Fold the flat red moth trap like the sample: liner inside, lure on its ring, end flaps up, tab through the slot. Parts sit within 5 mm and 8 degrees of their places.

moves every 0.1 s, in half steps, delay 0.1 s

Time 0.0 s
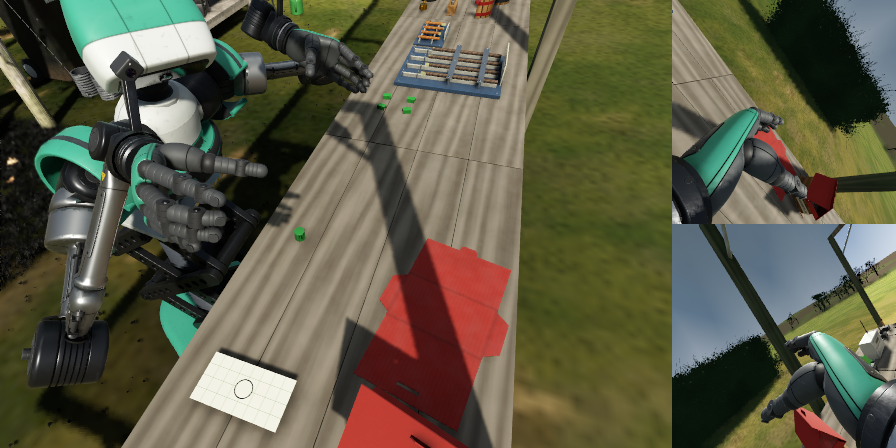C548 R468563321597510480486459410096t515488623i521606624m504606625r487607622l472604602e390635313 L495583418531518407411472465096t515512623i521394624m504394625r487393622l472396602e483620513

hold
Lm500502500
Li498500500m500519499r500511501l500502501
Li496500500m500544485r500542494l502524507
Li495500500m501556462r502564467l506554496
Lm502542456r503552448l507562468
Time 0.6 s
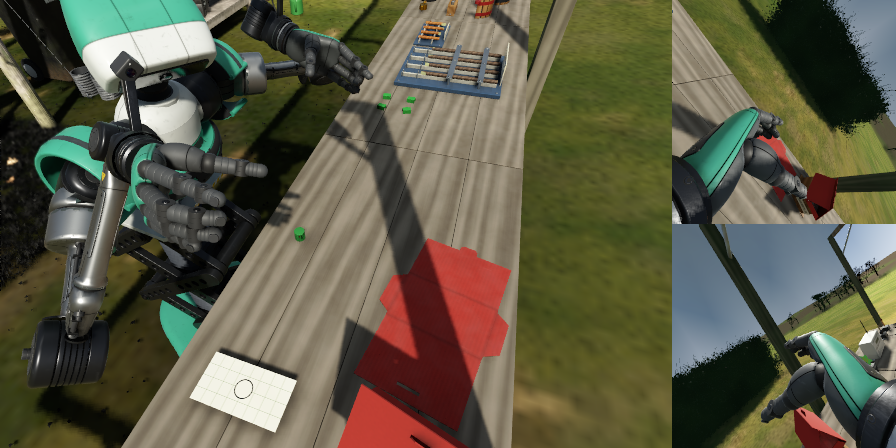C548 R468563321597510480486459410096t515488623i521606624m504606625r487607622l472604602e390635313 L495583418531518407411472465087t515512623i518395624m504426618r487421620l473410608e483620513

Li498500500m502519468r502525456l504539454
Ll502512462
Lm501501493
Lm500500495r500499495l501499494
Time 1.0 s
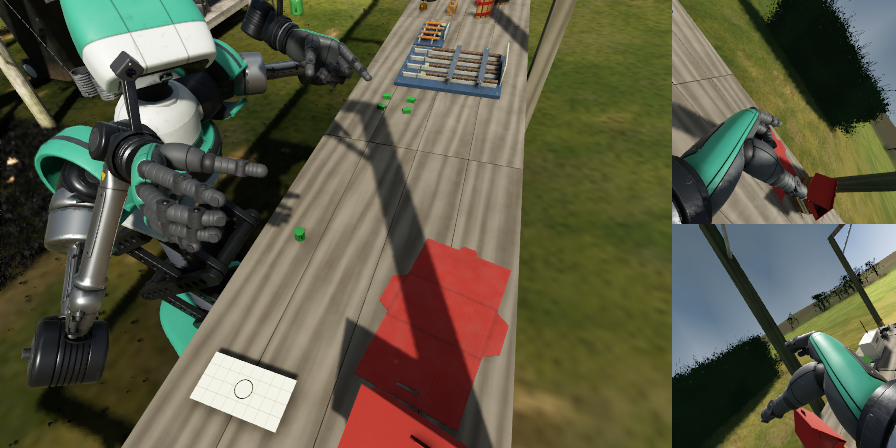C548 R468563321597510480486459410096t515488623i521606624m504606625r487607622l472604602e390635313 L495583418531518407411472465072t515512623i516395624m506457579r490461571l478461563e483620513

Rm500498500 Lr500500498l500500498
Ri498500500m500481499r500489501l500498501 Lr500500498
Ri496500500m500456485r500458494l502476507 Lr500500498
Ri495500500m502444462r502436467l506446496 Lr500500498
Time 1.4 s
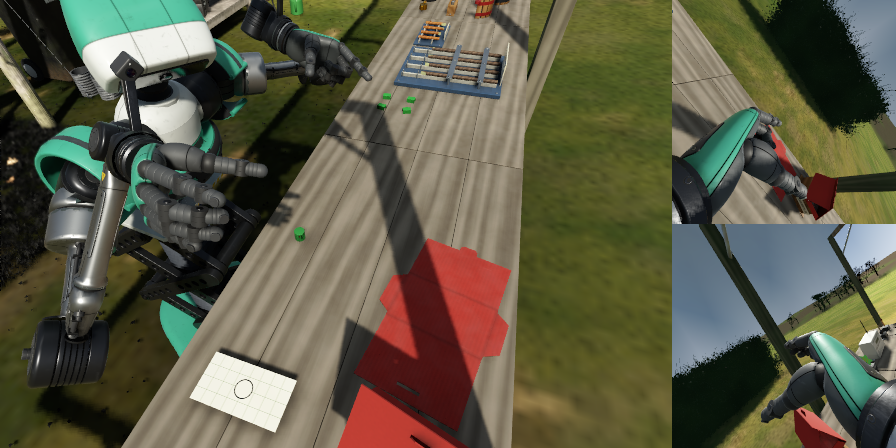C548 R468563321597510480486459410096t515488623i520606624m504595625r487600622l472603603e390635313 L495583418531518407411472465072t515512623i516395624m506456574r490461568l478461560e483620513

Rm502458456r503448447l507438468
Ri498500500m502481468r502475456l504461454 Lr500499499
Rl502488462
Rm500499493
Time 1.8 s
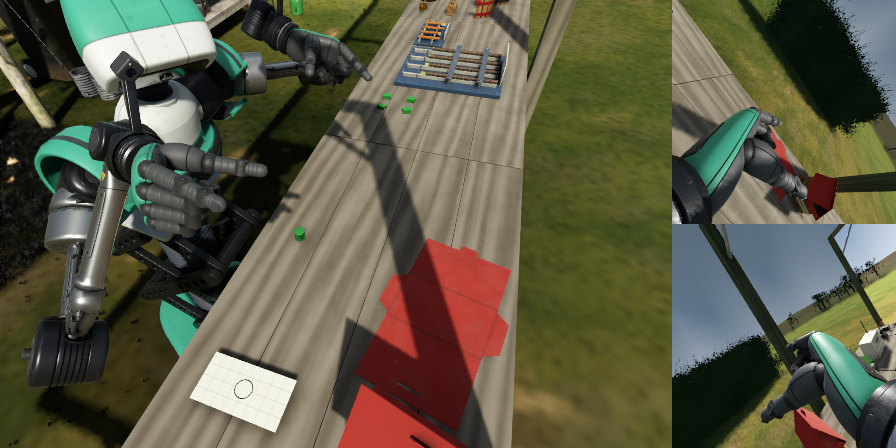C548 R468563321597510480486459410071t515488623i516604624m506544580r490539572l478538570e390635313 L495583418531518407411472465072t515512623i516395624m506456574r490460566l478461560e483620513

Rm500500495r500501495l501501494
Rr500500498l500500498 B497502494
Rr500500498 B490508479
Rr500500498 L497498502 B481516462
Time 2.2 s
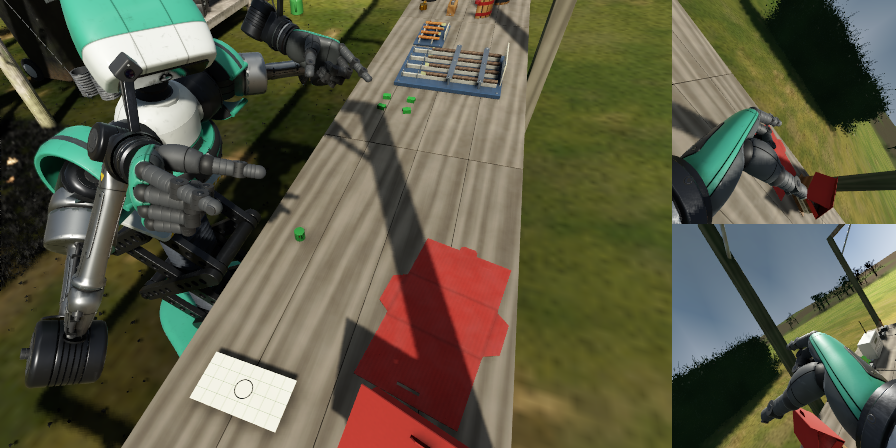C548 R467563320597510479484459410072t515488623i516605624m506544574r490539568l479539560e389635313 L495583416530518406410471466072t515512623i516395624m506456574r490459566l478461560e484620513

Rr500500498 B475522449
Rr500501499 B474523446
Rr500501499 B477520452
B484514467
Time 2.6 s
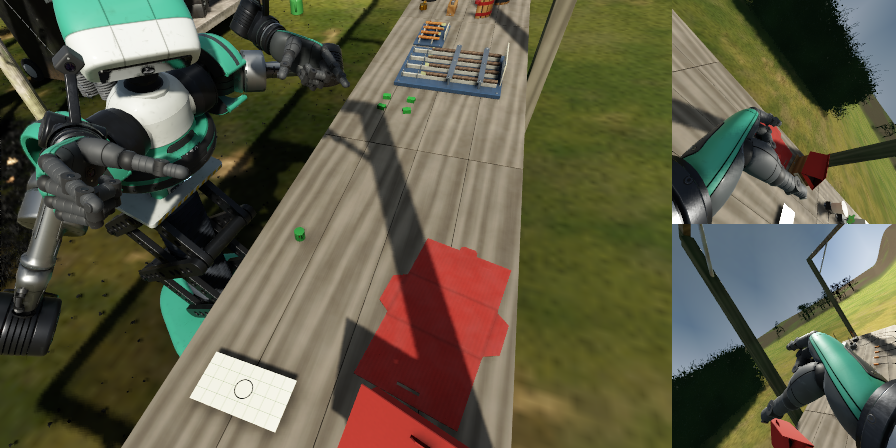C548 R440562322593509464471459414072t515488623i516605624m506544574r490540567l478539560e365635324 L482582413515517403406472480072t515512623i516395624m506456574r490459566l478461560e487620509

R507504492 B494506485
hold
hold
hold
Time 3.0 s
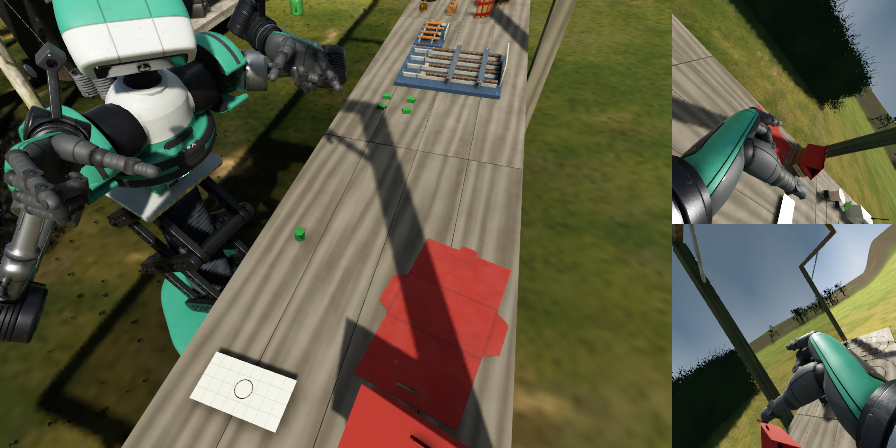C548 R434563322591510461468459415072t515488623i516605624m506544574r490540566l478539560e356635330 L480583411511518402406471484072t515512623i516395624m506456574r490459566l478461560e488620507

hold
hold
hold
hold
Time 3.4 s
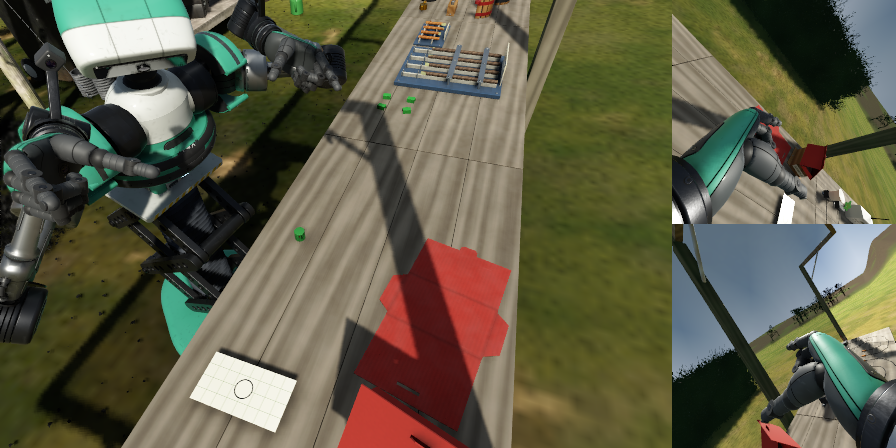C548 R434562323591510461468459415072t515488623i516605624m506544574r490540566l478539560e356635330 L480583412511518402405472484072t515512623i516395624m506456574r490459566l478461560e488620507

hold
hold
R527526510488490511500t500503501i500498501
R559554519475482523500t500508501i499492501
